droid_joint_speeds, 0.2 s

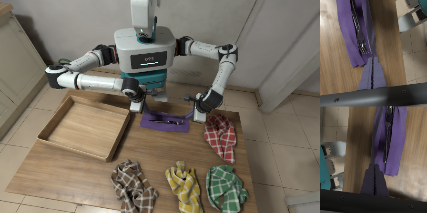R joints 111 37 -97 107 -57 79 4, 373 -66 77, -16 28 -95, 88 -40 -27, 2. L joints 115 25 -112 73 -50 97 -69, 463 144 78, -32 -6 -94, -88 39 27, 2. Torso joints 196. Base. Camera 870 -169 800, -56 20 -80, 26 96 6

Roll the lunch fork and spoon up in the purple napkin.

[-0.10, -0.04, -0.01, -0.25, 0.09, 0.12, -0.20, 0.98, -0.11, -0.26, -0.02, -0.41, 0.02, 0.20, -0.11, 0.98, 0.000, 0.000, 0.000, 0.00]
